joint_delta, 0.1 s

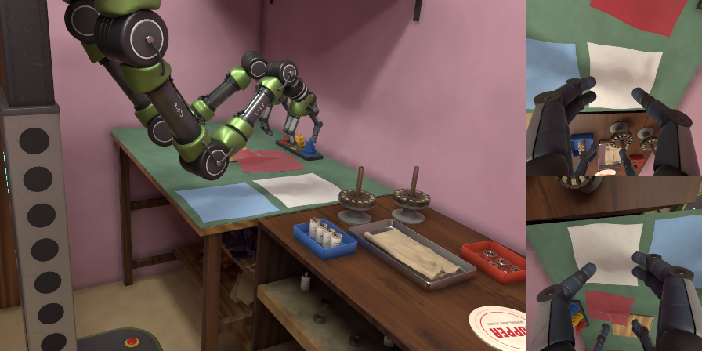R joints -17 28 104 -12 -85 -168, 653 -73 1002, 14 0 -99, -99 -1 -14, 50, tips 0 -34 146, 12 33 147, -12 33 146. L joints -16 28 105 -12 -85 -167, 652 87 1002, 14 0 -99, 99 1 14, 50, tips 0 34 145, 12 -33 147, -12 -33 147. Torso joints 586. Base. Camera -219 -1329 1445, 47 81 -35, 87 -48 6

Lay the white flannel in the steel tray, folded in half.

R502499501502500500499t500500500i500500500m500500500 L498501499498500501501t500500501i500500500m500500500 B500513500
